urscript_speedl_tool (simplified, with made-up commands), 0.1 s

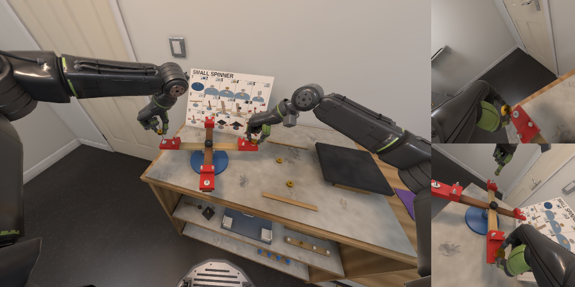R 151 374 411, -1 100 0, -86 -1 51, 8, tips 15 32 124, 15 64 126, 7 45 63, -10 43 56, -22 42 51. L -206 332 419, 0 100 0, 96 0 -26, 9, tips 15 -31 125, 15 -64 125, 7 -45 62, -10 -43 55, -22 -42 51. Base. Head 3 44. Camera 513, 0 69 72, 100 0 0

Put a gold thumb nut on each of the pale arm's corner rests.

right: speedl(in_tool([0.000, 0.000, 0.000, 0.00, 0.00, 0.00]), a=5)
right: rq_move(255)
right: set_thumb([0.000, 0.000, 0.000])
right: set_index([0.000, 0.000, 0.000])
right: set_middle([0.000, 0.000, 0.000])
right: set_ring([0.000, 0.000, 0.000])
right: set_little([0.000, 0.000, 0.000])
left: speedl(in_tool([0.005, 0.005, 0.051, 0.03, 0.07, 0.00]), a=5)
left: rq_move(255)
left: set_thumb([0.000, 0.000, 0.000])
left: set_index([0.000, 0.000, 0.000])
left: set_middle([0.000, 0.000, 0.000])
left: set_ring([0.000, 0.000, 0.000])
left: set_little([0.000, 0.000, 0.000])
set_base([0.000, 0.000, 0.00])
set_head([0.00, 0.00])
